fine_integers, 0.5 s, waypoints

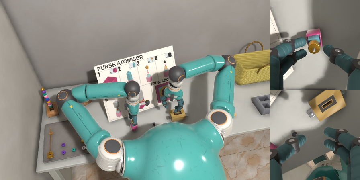R 314 -119 130, 0 0 -100, -57 -82 0, 31, tips 0 -25 145, 12 23 147, -12 24 147. L 328 79 83, -1 1 -100, -99 10 1, 29, tips 0 23 145, 12 -23 146, -12 -22 146. Base. Camera -322 236 1034, 66 -17 -73, -28 -96 -3
31355,-11937,12967,-29954,9413,-10,3133,0,-2489,14537,1151,2348,14656,-1152,2360,14661,32809,7905,8295,21037,-23295,-147,2881,0,2318,14487,1151,-2302,14639,-1152,-2244,14637,0,0,0

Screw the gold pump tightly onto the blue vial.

31367,-11925,12962,-29954,9405,-20,3132,0,-2500,14535,1151,2290,14654,-1152,2298,14659,32921,7623,8289,29927,-9510,-76,2879,0,2329,14485,1152,-2313,14634,-1151,-2305,14631,-10,-18,0
